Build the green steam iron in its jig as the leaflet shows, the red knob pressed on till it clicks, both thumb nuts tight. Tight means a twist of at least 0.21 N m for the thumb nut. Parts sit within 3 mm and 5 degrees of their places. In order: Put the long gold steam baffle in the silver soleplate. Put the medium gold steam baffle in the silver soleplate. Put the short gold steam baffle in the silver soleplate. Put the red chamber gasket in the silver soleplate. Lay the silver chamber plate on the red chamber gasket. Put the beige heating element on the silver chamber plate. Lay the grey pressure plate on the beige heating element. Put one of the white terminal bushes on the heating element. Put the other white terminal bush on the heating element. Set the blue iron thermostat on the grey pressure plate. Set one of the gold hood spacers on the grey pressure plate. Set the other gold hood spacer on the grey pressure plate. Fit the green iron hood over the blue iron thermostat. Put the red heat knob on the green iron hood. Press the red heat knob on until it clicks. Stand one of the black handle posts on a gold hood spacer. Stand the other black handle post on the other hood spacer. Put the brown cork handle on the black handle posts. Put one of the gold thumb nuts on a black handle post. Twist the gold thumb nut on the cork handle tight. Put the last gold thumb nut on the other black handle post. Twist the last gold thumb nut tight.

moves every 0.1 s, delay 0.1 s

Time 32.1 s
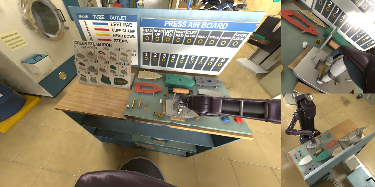C549 R556615325490599504522498598044t512494604i514565608m505538552r492536547l482535543e607546266 E514550

hold
hold
R501505506
R501507506
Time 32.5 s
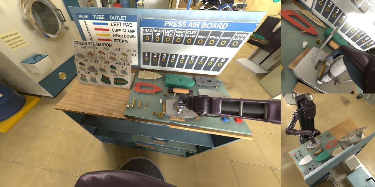C549 R556615325491599505522497598045t512494604i513565608m505538552r492536547l482535543e607546267 E514550

R501507506
hold
hold
hold
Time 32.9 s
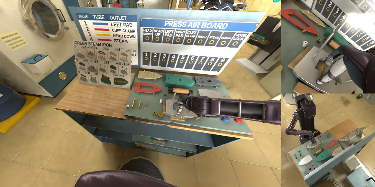C549 R556617325491599506522496598046t513493604i513565608m505538552r492536547l482535543e607547267 E514550

hold
R501497506
R501492505500500500500
R501489505503500503500
R501491503505500505500
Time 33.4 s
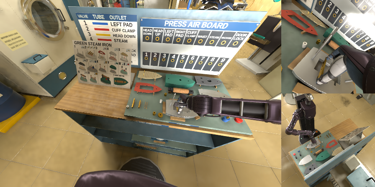C550 R556614325490599506521496598046t512493604i513566608m505538552r492536547l482535543e608545265 E514550

R502495502507500507500
R501499502508500507500
R501500503506500505500
hold
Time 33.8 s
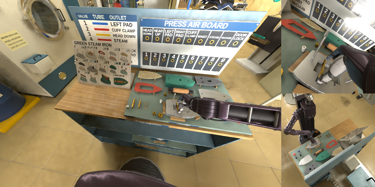C550 R556613324481597514522490597045t512494604i513566608m505538552r492536547l482535543e611549259 E514550

hold
hold
R500501504
hold
hold
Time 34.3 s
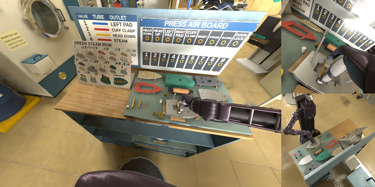C550 R556613324481597515522490597044t512495604i513566608m505538552r492536547l482535543e611549259 E514550

hold
hold
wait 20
R500504505498501497500
R499507505495501494500
